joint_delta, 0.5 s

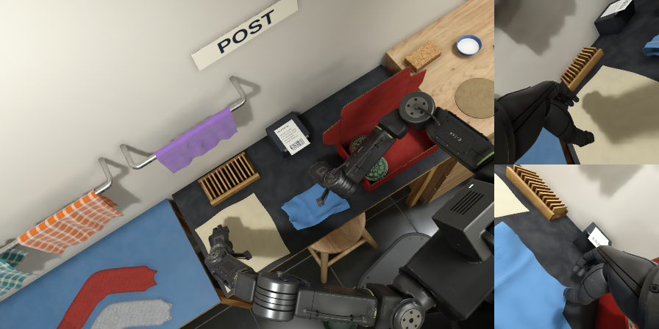R joints 89 9 -107 99 47 -81 106, 507 50 64, 2 0 -100, 99 -11 2, 32, tips 13 17 104, 17 62 105, 3 62 105, -11 62 102, -23 63 92. L joints -49 144 -9 85 -137 -25 -98, 561 408 98, 0 0 -100, -91 42 0, 59, tips 13 -4 104, 18 -75 105, 3 -75 105, -11 -76 102, -23 -77 91. Torso joints 661. Base. Camera 138 340 1502, 38 -10 -92, -67 -72 -19

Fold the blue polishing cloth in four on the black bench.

R530460407468522562568497t500501500i500499500m500499500r500499500l500499500 L504503497501499498503501t500500500i500500500m500500500r500500500l500499500 T497 B500500500
